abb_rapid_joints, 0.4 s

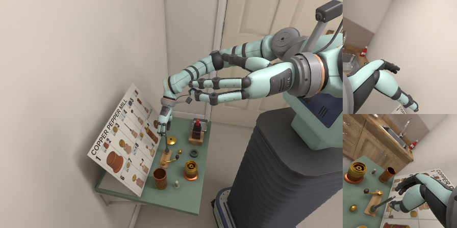R joints 43 47 -40 88 92 -64 0, 528 -177 1012, 2 8 -100, 64 77 7, 26, tips 12 20 104, 20 58 105, 5 59 105. L joints 96 77 -53 126 -154 81 -46, 481 131 1501, 64 -75 -16, -76 -65 4, 81, tips 13 10 103, 18 -89 104, 3 -89 105. Torso joints 389. Base. Camera 595 397 1686, -12 -70 -70, -98 20 -3
T_ROB_R: MoveAbsJ [42.5,47.2,-40.4,87.8,91.9,-63.8,0.4], vmax, fine, tool0;
T_ROB_R: g_MoveTo 25.8;
T_ROB_R: Set_thumb [12.5,20.1,104.5];
T_ROB_R: Set_index [20.4,58.3,105.0];
T_ROB_R: Set_middle [5.3,58.7,105.3];
T_ROB_L: MoveAbsJ [95.9,77.0,-52.8,125.5,-153.9,80.7,-45.8], vmax, fine, tool0;
T_ROB_L: g_MoveTo 80.6;
T_ROB_L: Set_thumb [12.7,10.3,103.3];
T_ROB_L: Set_index [17.8,-89.0,104.3];
T_ROB_L: Set_middle [3.4,-89.5,105.3];
Set_torso [389.1];
Set_base [0.0,0.0,0.0];

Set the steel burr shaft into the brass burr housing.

T_ROB_R: MoveAbsJ [40.7,44.8,-41.0,84.6,89.6,-60.9,-3.1], vmax, fine, tool0;
T_ROB_R: g_MoveTo 26.2;
T_ROB_R: Set_thumb [12.5,20.5,104.7];
T_ROB_R: Set_index [20.4,58.5,105.0];
T_ROB_R: Set_middle [5.2,58.9,105.4];
Set_base [-0.1,0.0,0.0];
